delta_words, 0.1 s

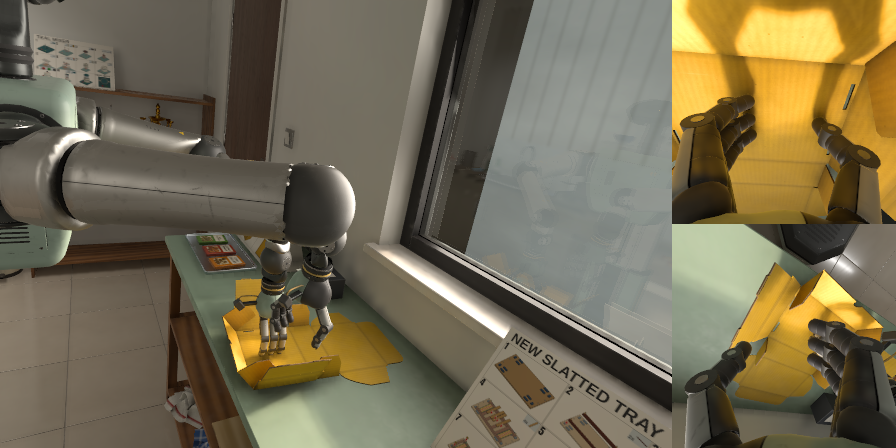R -5 499 769, -12 99 12, -87 -16 47, 66, tips 0 -48 145, 23 36 146, 0 36 147, -23 36 146. L -84 649 934, 1 100 -1, -38 1 92, 66, tips 0 43 145, 23 -41 147, 0 -41 147, -23 -41 146. Base. Camera 669, 5 31 95, 99 -15 0

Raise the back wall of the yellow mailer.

R right 27 down 2 away 15 tipnear 2 cw 9 tipleft 1 close 14t500510500i500495500m500495500r500495500 L left 3 down 17 cw 1 close 15t500500501i500491501m500504500r500500500 B500500500
